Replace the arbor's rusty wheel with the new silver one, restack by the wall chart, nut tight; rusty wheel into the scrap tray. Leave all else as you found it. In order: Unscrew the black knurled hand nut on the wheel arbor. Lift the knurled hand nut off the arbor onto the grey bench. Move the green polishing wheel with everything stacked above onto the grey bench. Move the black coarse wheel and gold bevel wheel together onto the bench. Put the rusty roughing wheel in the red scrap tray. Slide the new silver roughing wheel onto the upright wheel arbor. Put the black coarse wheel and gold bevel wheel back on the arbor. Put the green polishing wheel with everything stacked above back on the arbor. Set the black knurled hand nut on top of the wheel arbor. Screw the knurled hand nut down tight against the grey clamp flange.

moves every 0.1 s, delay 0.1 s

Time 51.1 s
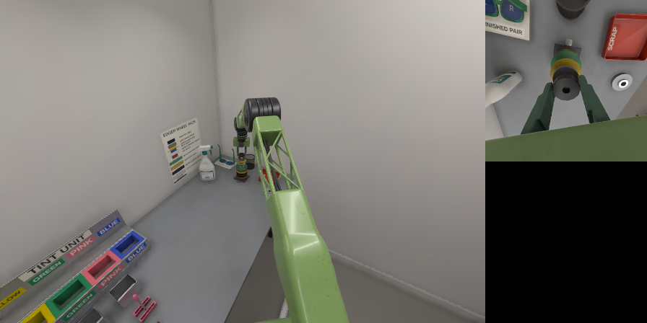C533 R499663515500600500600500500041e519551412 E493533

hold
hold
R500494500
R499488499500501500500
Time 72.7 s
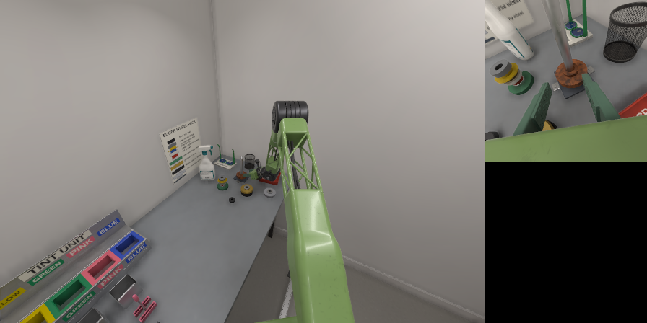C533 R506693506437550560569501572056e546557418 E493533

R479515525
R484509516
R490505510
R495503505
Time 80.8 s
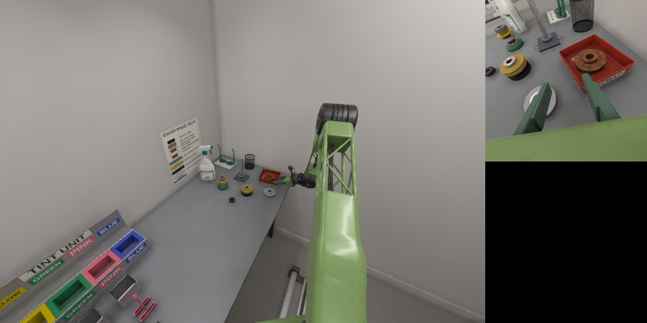C533 R559695482433550555563500577067e590554410 E493533

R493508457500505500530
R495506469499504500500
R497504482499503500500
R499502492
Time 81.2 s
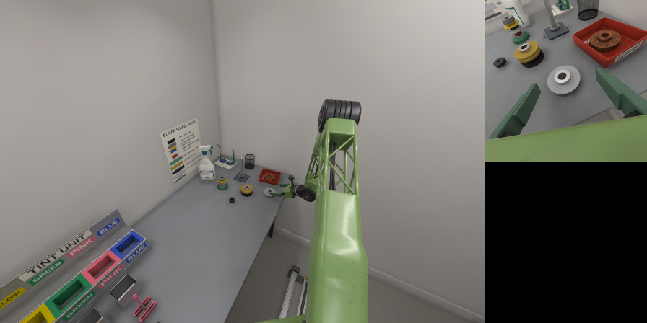C533 R556698466438550560569500572104e590552409 E493533

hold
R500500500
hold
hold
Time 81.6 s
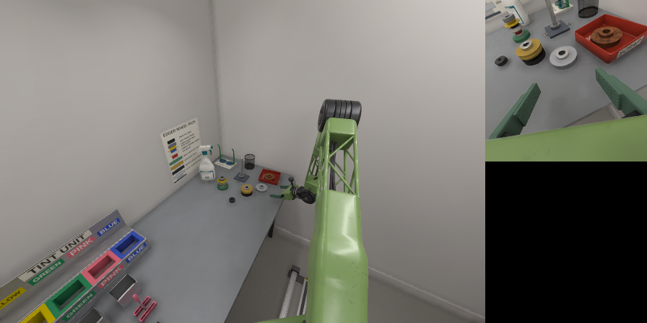C533 R556698465438550560570500572104e590552409 E493533

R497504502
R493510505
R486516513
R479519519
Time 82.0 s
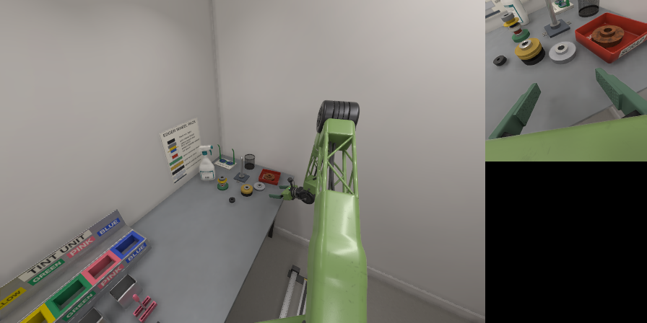C533 R555700466438550560570500572104e589554410 E493533

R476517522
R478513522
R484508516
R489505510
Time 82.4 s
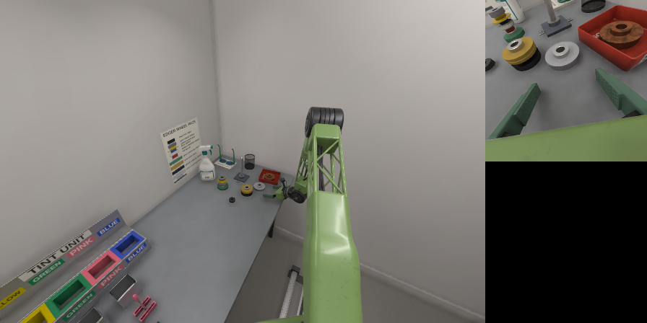C533 R544708476438550560570500572104e579563417 E493533

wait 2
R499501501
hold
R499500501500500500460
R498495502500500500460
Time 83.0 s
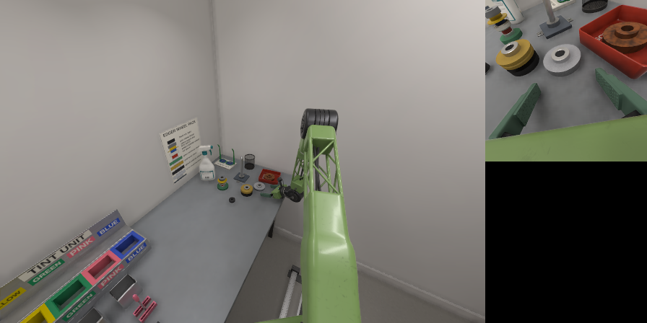C533 R543709477438550560570500572104e577563418 E493533

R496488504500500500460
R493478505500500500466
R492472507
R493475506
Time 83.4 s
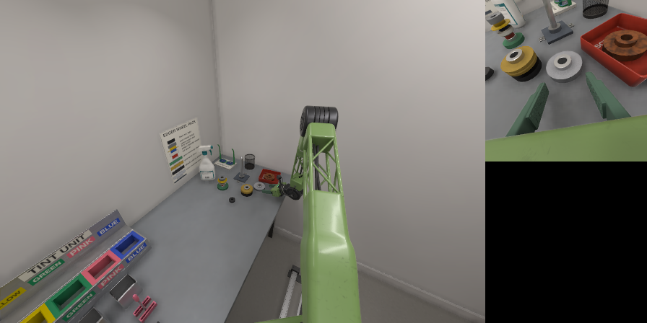C533 R540702479438550560570500572055e574556414 E493533

R496483504
R498492502
hold
hold
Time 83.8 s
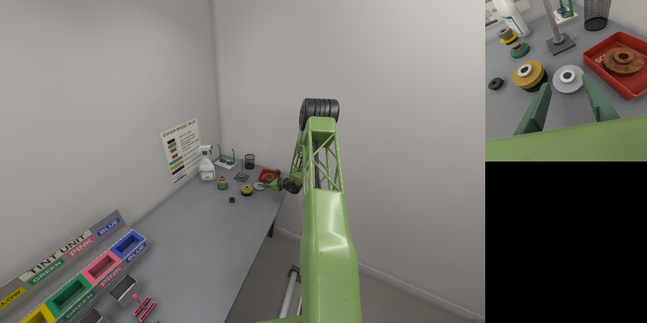C533 R539695481438550560570500572055e573552413 E493533

hold
hold
R497503503
R493507506
R488513511
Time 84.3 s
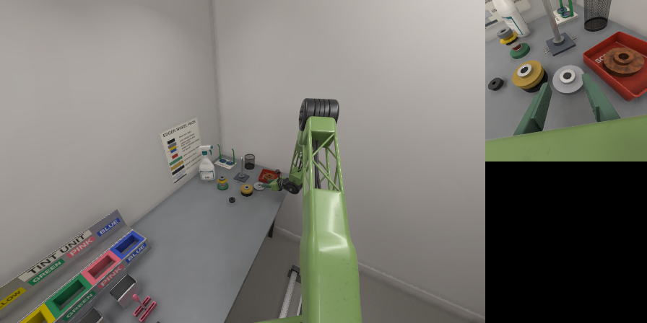C533 R538696482438550560570500572055e571554414 E493533

R484516515
R482517517
R484516516
R489512512
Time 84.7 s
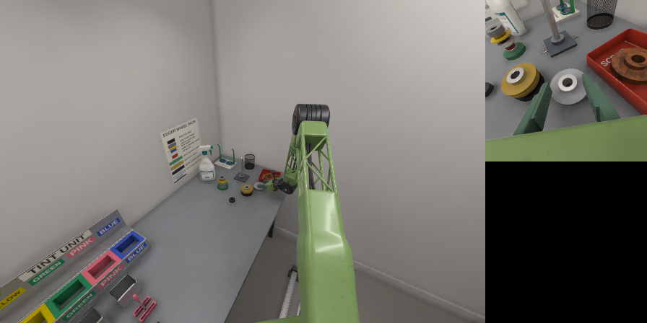C533 R531703488438550560570500572055e566561419 E493533

R493507507
R497503503501500500500
hold
hold
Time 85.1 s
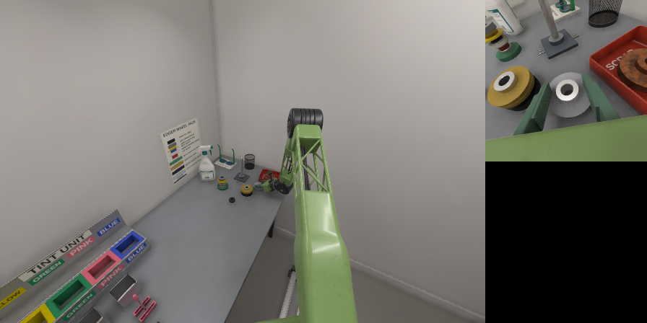C533 R528706491438550560570500572055e564563420 E493533

R500501500500500500460
R500501500499500499460
R500501500499500499460
R500500500500500500460
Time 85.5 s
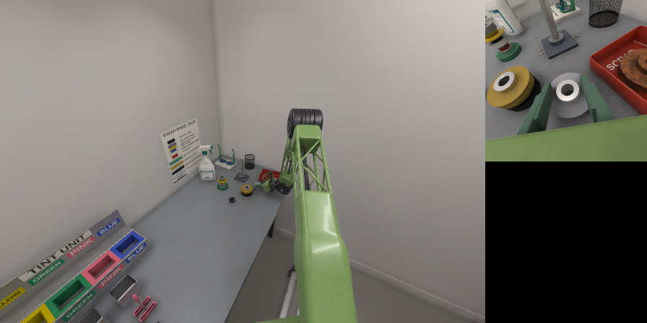C533 R528706491438550560570500572038e564563420 E493533

R501500500500500500490
R501500499500500500490
R500500499501500500490
R500500500
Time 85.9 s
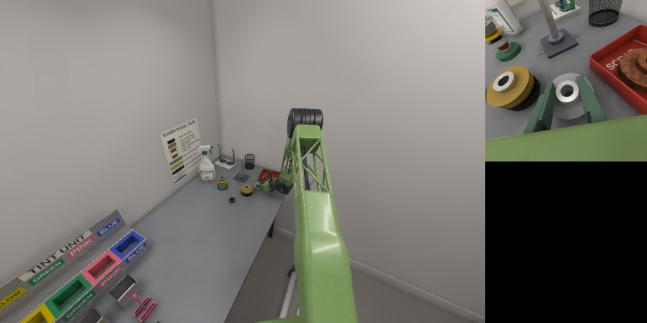C533 R528706491438550560570500572038e564563420 E493533

R500500501500500500500
hold
R500500500
hold
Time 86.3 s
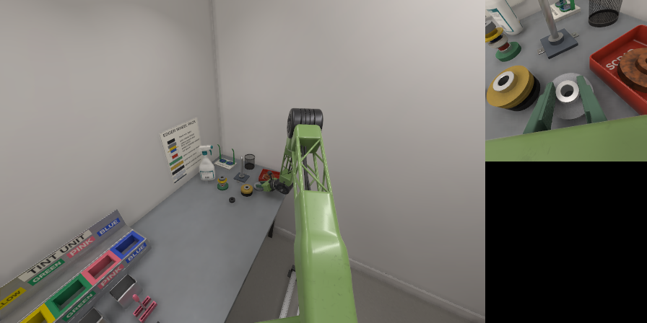C533 R528706491438550560570500572037e564563420 E493533

hold
R500495500
R499487500
R497475502
R495464504
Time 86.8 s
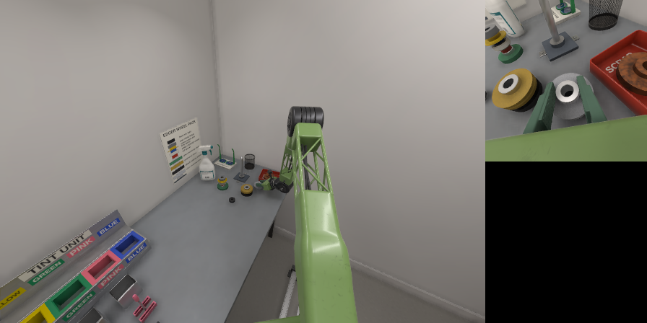C533 R528700491438550560570500572037e563559417 E493533

R492456507
R488452510
R485452513
R485452513
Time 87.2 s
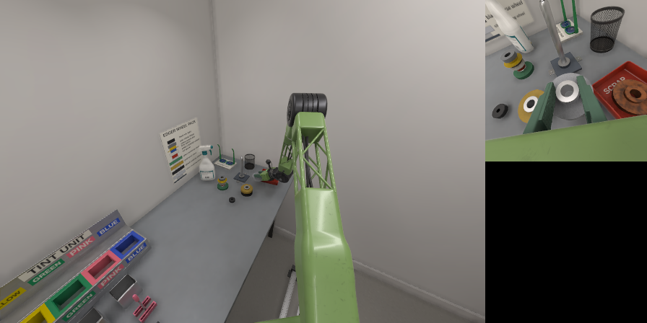C533 R523680495438550560569500572037e558543409 E493533

R486452513
R484451514
R480455516
R477461520
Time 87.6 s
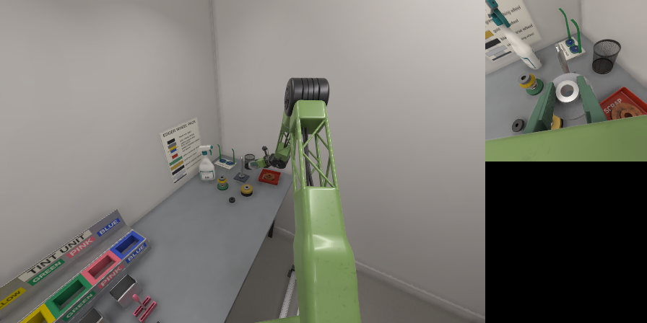C533 R516662501438550560569500572037e554533402 E493533

R473472525
R469483527
R468494528
R470502525
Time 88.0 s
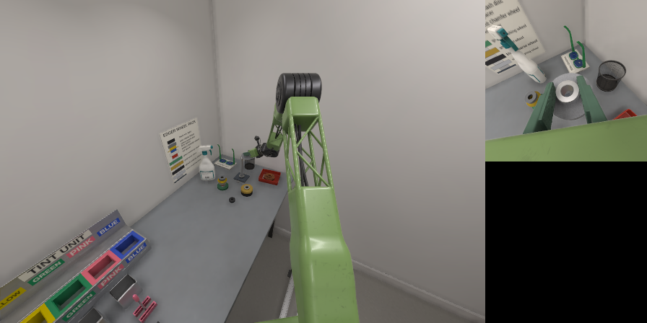C533 R502651513438550560569500572037e543531401 E493533

R478506519
R487505511
R495502504
R499501501
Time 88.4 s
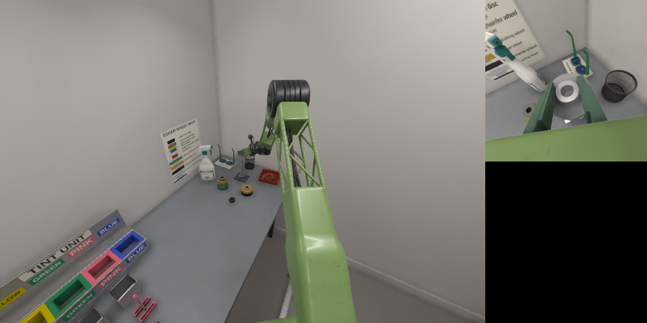C533 R495653519438550560570500572037e539535404 E493533

R500500500
hold
R500501500
R501505500
R501510500
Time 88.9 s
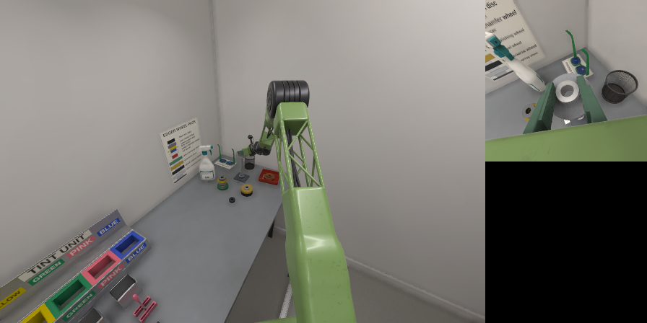C533 R495654519438550560570500572037e539536404 E493533

R500514500
R500516500
R500517500
R500519500
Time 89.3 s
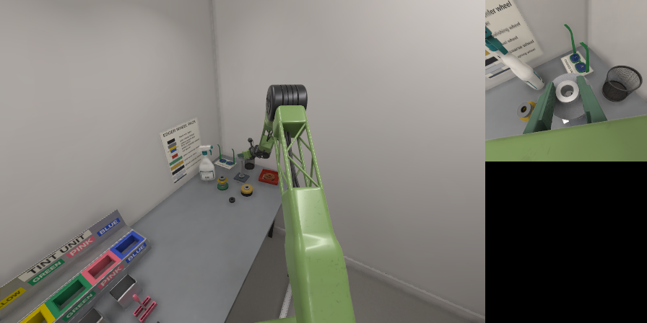C533 R495662519438550560570500572038e539541407 E493533

R500527500
R500536500
R500544500
R500547500
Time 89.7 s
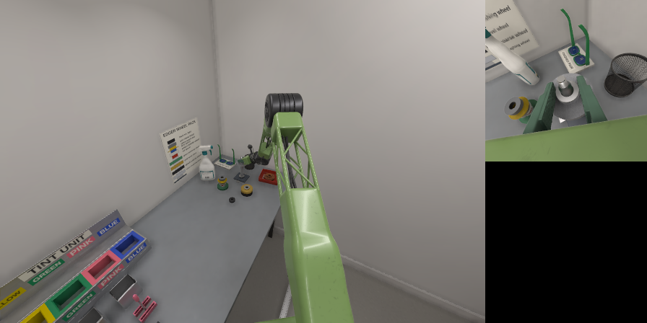C533 R495677519438550560569500572037e539551414 E493533

R500547500
R500545500
R500536500
R500526500
